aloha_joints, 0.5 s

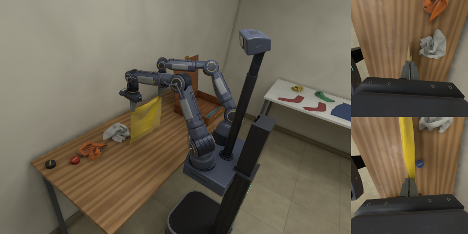R joints -19 45 15 59 -28 88 -53, 548 -35 310, 0 0 -100, 100 -5 0, 2. L joints -31 43 -46 66 9 80 -100, 562 212 288, -1 0 -100, 100 -5 -1, 3. Torso joints 593. Base. Camera -261 1013 1006, 44 -71 -55, -80 -59 11
[-0.547, 0.742, -0.797, 1.147, 0.155, 1.396, -1.739, 0.02, -0.331, 0.789, 0.260, 1.024, -0.483, 1.543, -0.921, 0.02, 0.593, 0.000, 0.000, 0.000]

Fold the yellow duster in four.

[-0.566, 0.738, -0.800, 1.178, 0.155, 1.376, -1.713, 0.02, -0.314, 0.781, 0.263, 1.049, -0.486, 1.525, -0.943, 0.03, 0.593, 0.000, 0.000, 0.000]
